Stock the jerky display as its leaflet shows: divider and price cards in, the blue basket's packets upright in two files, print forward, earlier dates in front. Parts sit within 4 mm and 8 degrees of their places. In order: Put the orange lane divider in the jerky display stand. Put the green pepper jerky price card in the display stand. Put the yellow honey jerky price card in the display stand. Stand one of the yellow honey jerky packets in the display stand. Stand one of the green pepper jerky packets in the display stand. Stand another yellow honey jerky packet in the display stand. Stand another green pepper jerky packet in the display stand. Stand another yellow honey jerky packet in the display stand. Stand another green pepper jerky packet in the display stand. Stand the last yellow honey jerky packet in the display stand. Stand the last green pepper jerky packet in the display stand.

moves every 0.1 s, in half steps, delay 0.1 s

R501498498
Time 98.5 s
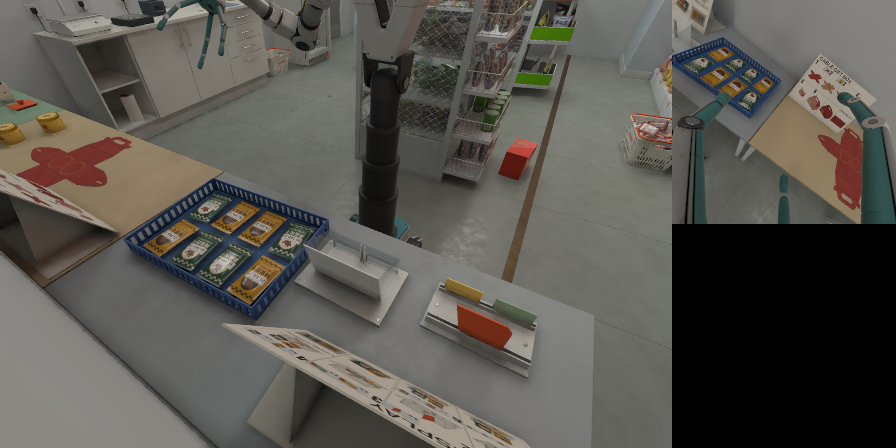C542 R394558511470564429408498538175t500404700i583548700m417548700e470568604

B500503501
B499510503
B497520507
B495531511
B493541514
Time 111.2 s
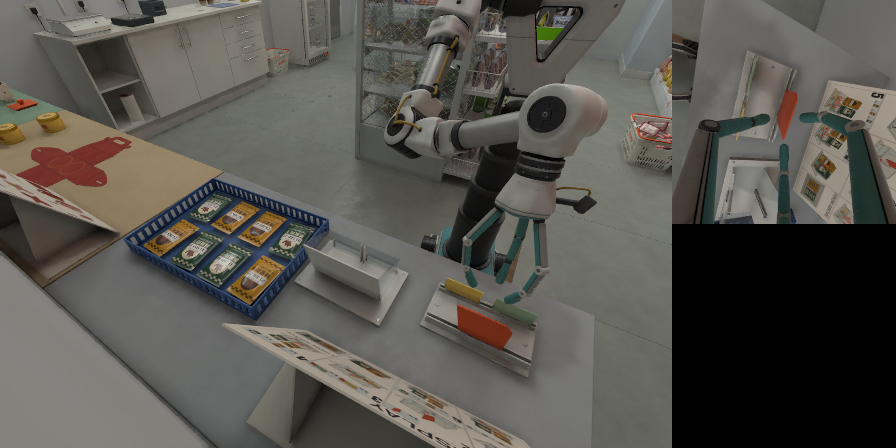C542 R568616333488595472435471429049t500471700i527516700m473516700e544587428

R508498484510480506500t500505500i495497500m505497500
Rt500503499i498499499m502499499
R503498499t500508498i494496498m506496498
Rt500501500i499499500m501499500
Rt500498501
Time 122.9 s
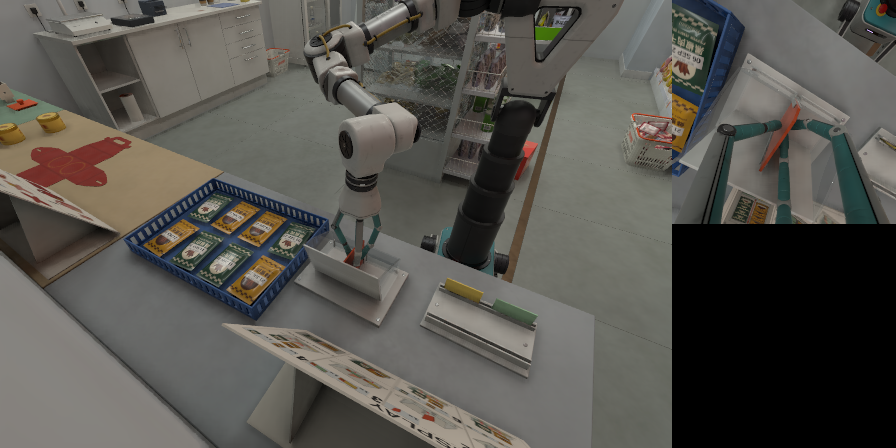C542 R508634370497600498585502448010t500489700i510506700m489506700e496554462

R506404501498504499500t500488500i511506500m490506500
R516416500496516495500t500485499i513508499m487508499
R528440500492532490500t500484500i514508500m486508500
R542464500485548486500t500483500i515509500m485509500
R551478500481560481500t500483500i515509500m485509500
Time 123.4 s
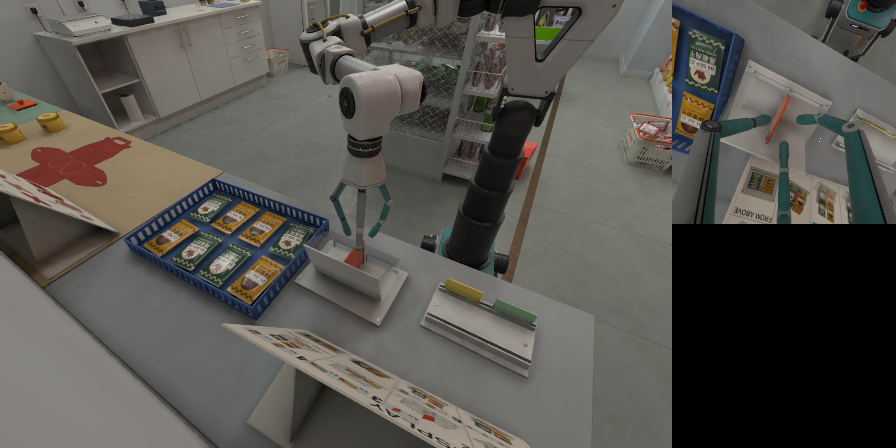C542 R511618370499600494579497438049t500469700i526515699m473516700e494548463

R557486499479566480500t500483500i516509500m484509500
R558488500477568479500t500483500i516509500m485509500
R558490500477568479500t500488500
R560488501477568479500e496506546
R561488499478568478500
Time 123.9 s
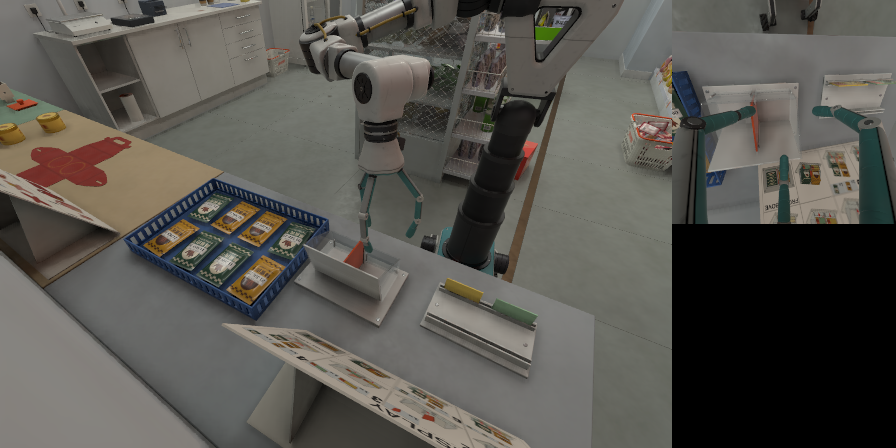C542 R523615368506597477539476411100t500444700i549528700m452528700e493550472

R566490495478568478500
R571496491478568478500
R576502485477568479500
R585508479477568479500
R591514473477568479500
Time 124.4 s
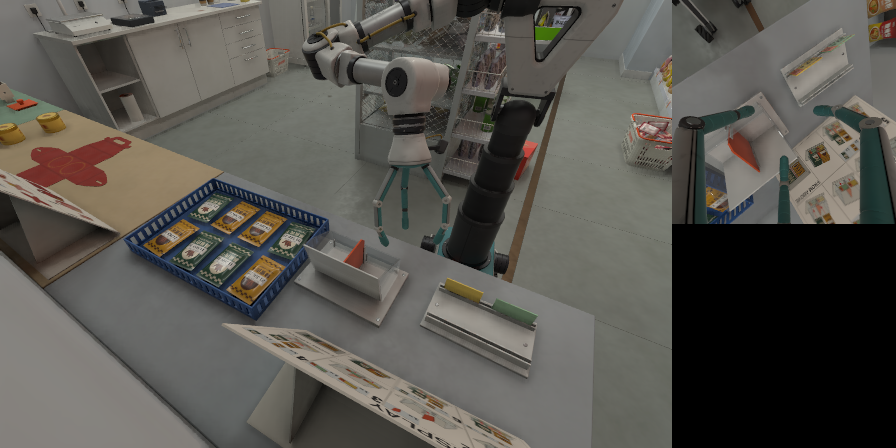C542 R537614365504591459487459410101t500443700i549529700m451529700e494555477

R597518467477568479500
R602522463477568479500
R604524462477568479500e581608443
R605524461477570479500e595610438
R606524459477570479500e609606435
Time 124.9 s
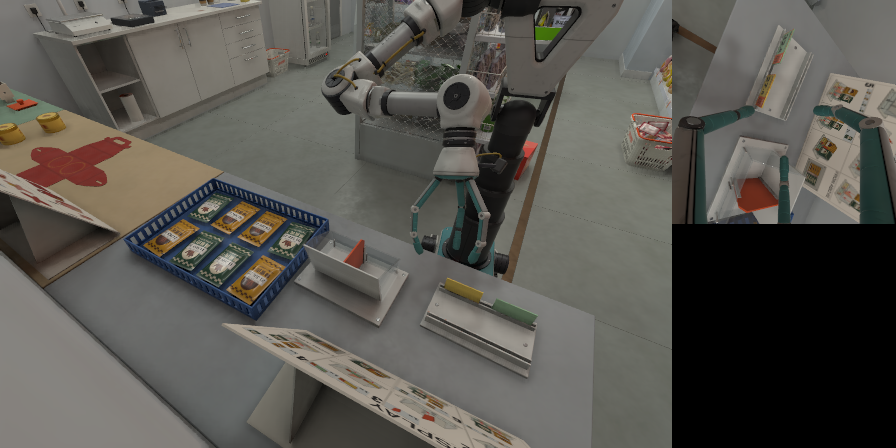C542 R557618357493583445440453436101t500443700i549529700m451529700e506575468

R605524458476570481500
R605524458476568481500
R605524458478568482500e645582438
R602522459478566482500e644566442
R594520461480560483500e637548447
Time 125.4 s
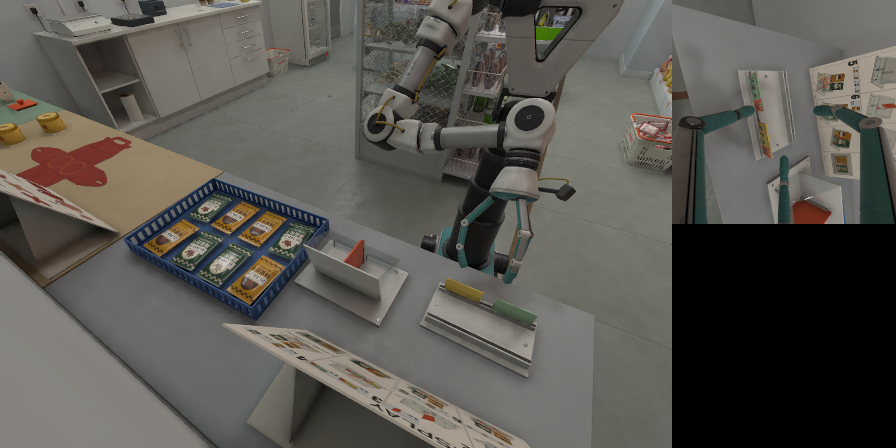C542 R578623347475576440411458483101t500443700i549529700m451529700e534597453

R577516469482550487500e613532460
R557510478487536490500
R532506489491522495500
R515502495
hold
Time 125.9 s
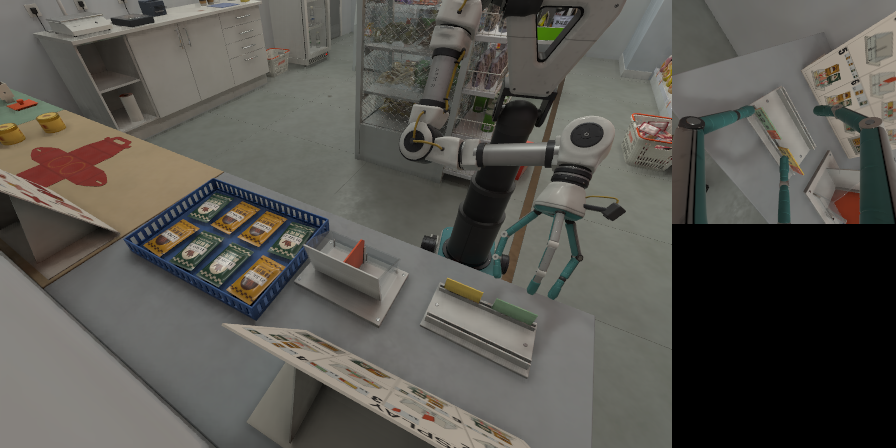C542 R590626342464573442407465515101t500443700i549529700m451529700e557604444

hold
hold
R496514488
R489532475501500498500
R485542467
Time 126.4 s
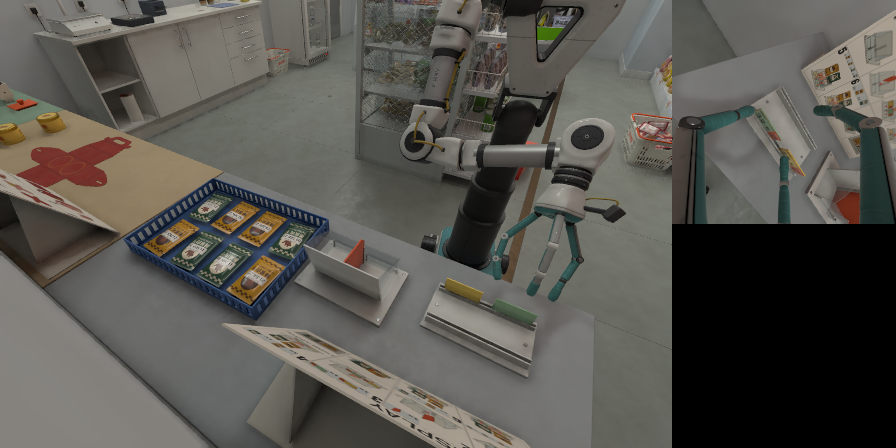C542 R590628340463573442407466515101t500443700i549529700m451529700e558604444

R487540471
R490534478
R492530486e491498499
hold
R499508497
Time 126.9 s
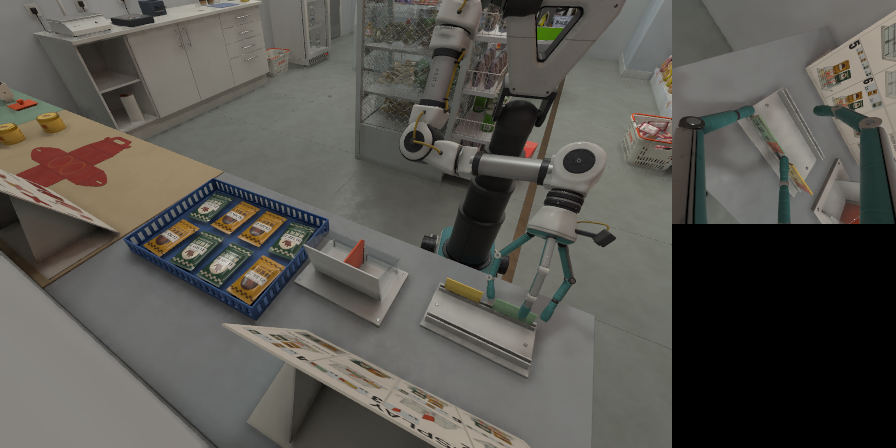C542 R587636335464573443407466515101t500443700i549529700m451529700e557604444

hold
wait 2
Rt500508500m507495500
hold
Rm507495500
Rt500503500m507496500
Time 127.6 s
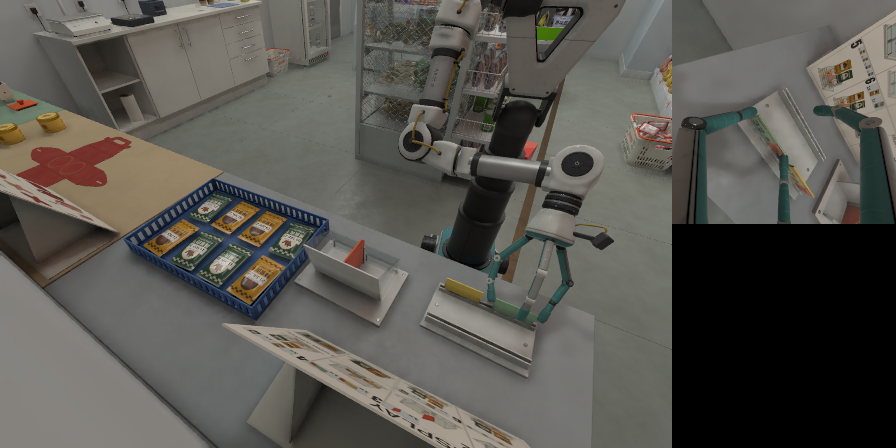C542 R587637335464573442407466515094t500449700i549529700m456526700e557604444

Rt500505500m507495500
Rt500506499m507495499
Rm506494499
Rt500507499m506493499
Rm505491500
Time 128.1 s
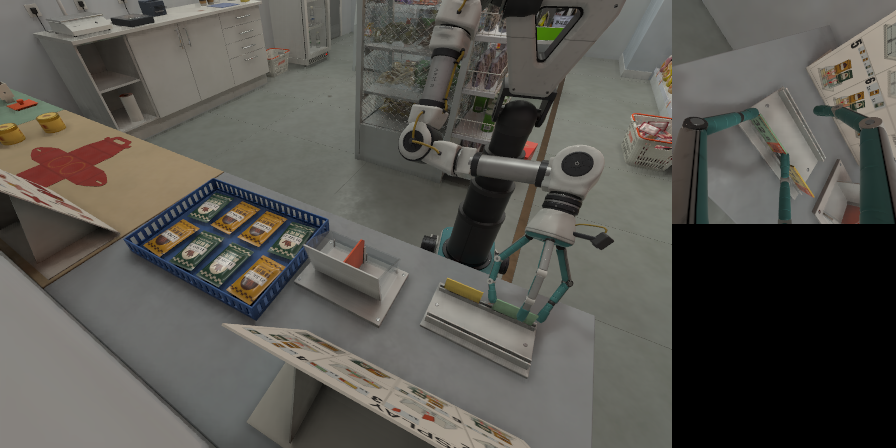C542 R587637335464573442407466515091t500450699i549529700m458526700e557604444

hold
hold
R502476501
R501454505
R495434520
